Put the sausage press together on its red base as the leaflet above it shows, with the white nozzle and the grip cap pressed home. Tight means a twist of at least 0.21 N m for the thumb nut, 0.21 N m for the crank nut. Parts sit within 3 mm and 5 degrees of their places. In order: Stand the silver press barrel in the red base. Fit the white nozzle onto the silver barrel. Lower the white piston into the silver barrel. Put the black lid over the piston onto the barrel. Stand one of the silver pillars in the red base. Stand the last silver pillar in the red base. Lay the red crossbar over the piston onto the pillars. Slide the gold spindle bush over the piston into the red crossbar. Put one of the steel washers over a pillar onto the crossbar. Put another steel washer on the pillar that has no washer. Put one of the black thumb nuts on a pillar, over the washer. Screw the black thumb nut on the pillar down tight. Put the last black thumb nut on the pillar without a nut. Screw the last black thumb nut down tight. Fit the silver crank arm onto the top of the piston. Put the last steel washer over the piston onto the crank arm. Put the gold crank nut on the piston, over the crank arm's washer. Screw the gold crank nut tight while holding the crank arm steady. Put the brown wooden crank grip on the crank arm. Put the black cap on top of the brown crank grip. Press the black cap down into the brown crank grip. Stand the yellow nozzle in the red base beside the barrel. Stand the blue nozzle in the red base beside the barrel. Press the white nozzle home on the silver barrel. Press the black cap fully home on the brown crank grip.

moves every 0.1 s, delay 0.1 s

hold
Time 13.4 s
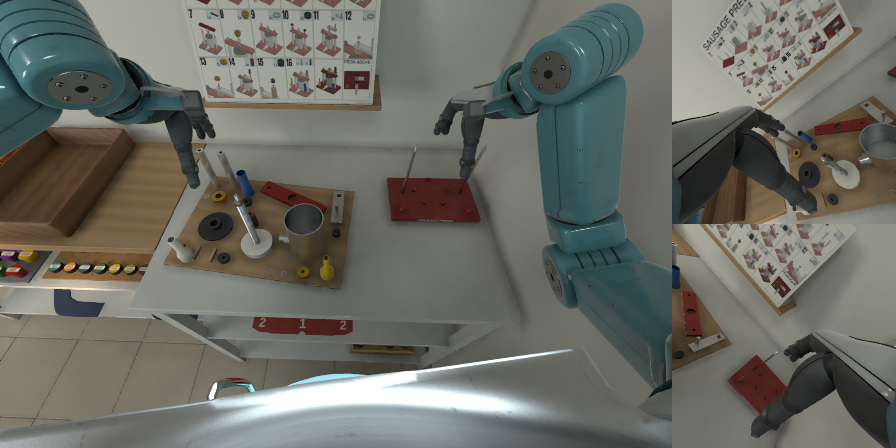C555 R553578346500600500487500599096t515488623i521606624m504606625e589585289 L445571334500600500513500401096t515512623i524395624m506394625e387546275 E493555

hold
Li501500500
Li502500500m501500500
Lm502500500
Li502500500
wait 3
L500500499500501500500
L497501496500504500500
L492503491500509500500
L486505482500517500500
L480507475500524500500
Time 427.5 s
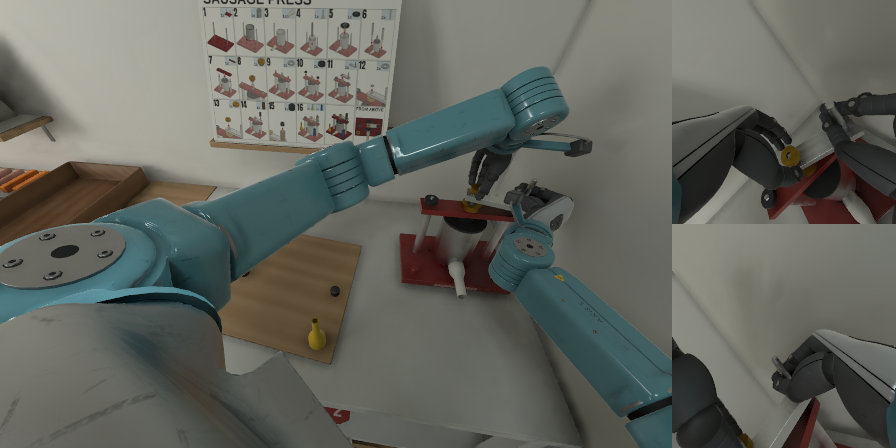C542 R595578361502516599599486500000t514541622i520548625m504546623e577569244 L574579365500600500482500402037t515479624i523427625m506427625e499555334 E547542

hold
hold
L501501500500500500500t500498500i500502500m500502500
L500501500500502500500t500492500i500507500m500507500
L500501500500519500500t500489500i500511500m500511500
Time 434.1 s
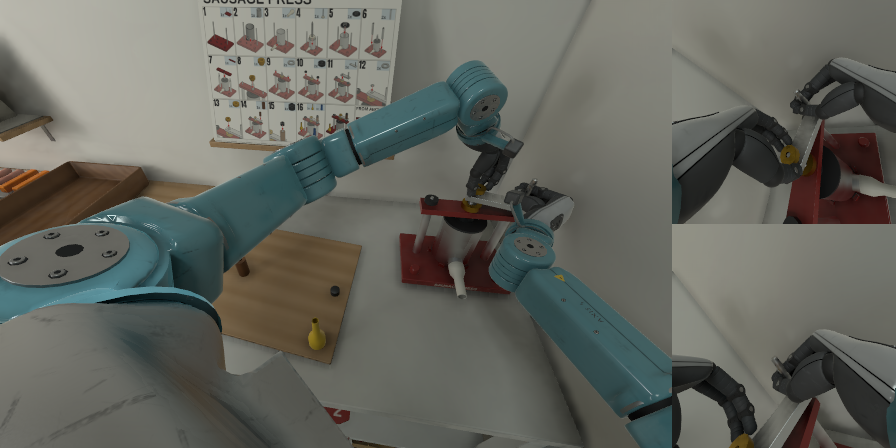C542 R595578361502516599599486500000t514541622i520548625m504546623e577569244 L574579365500600500423500437032t516476624i524429625m506429625e487556340 E547542

L500499500500460500500t499497500i500500501m501502501
L501500500500474500500t499491500i500506501m501507501
L501500500500492500500t499488500i500510500m500511500
L499501500500515500500t500495500i500512500m500512500
L499501501500533500500t500498499i500499499m500499499
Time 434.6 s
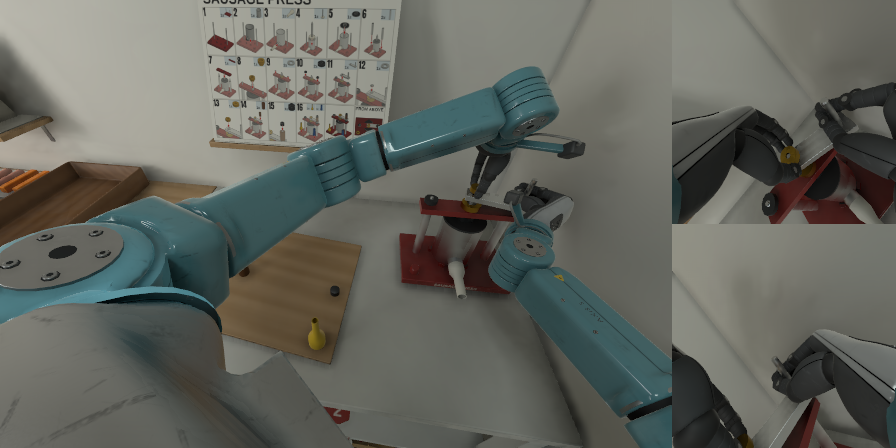C542 R595578361502516599599486500000t514541622i520548625m504546623e577570244 L574579365500600500466500406025t515473625i524433626m507434626e496553336 E547542

L499502500500542500500t500493497i499499499m500500498
L500501499499544500500t501487496i499501498m500500498
L501500499499543500500i499504499
L501499500500543500500t500489497i499507498m500505498
L501499500500543499500
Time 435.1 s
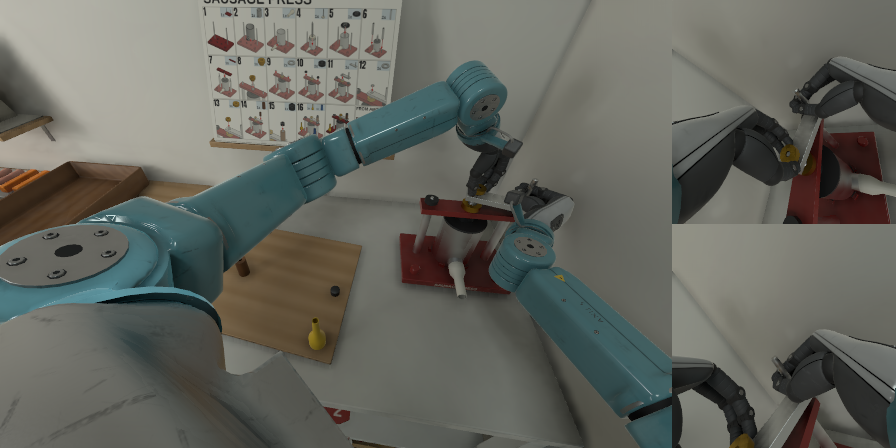C542 R595578361502516599599486500000t514541622i520548625m504546623e578569244 L574579365499600499413499450022t515471624i524433625m506434625e486555340 E547542

L501499500500540499500t500492498i499505499m500504499
L501499499500526499500t500497500i500501500m500501500
L500499499500508500500t500501500i500499500m500499500
L500499499500485501500i500498500m500498500
L500500500501467501500t500501499i500497500m500497500
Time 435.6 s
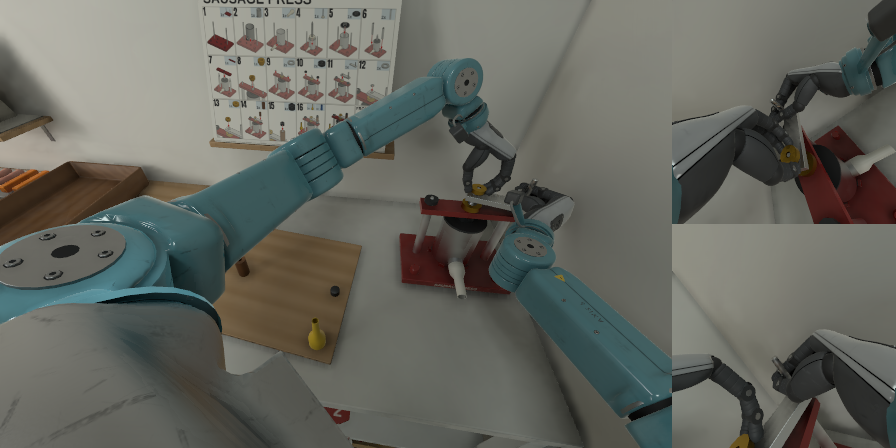C542 R595578361502516599599486500000t514541622i520548625m504546623e577569244 L574579365500600499400500501024t515472624i524433625m506434625e489553340 E547542

L500501500501459500500t501502499i500497500m500497500
L500500500500457500500t501505500i500495500m500495500e498499501
L500500500500457500500t501506500i500497500m500495500
L500500500500457500500
L500500500500457500500t500502501
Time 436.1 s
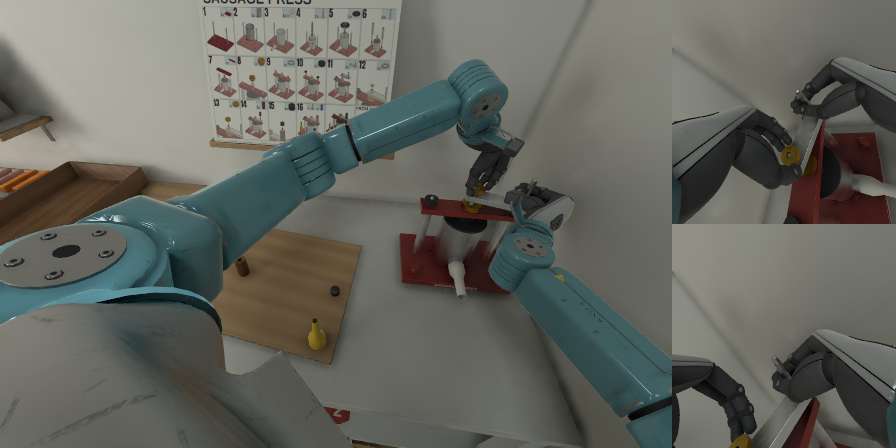C542 R595578361502516599599486500000t514541622i520548625m504546623e577569244 L574579365499600500423499437034t515477624i524428625m507429625e487554340 E547542

L501499500500460500500
L501499500500474500500i500499500
hold
hold
hold
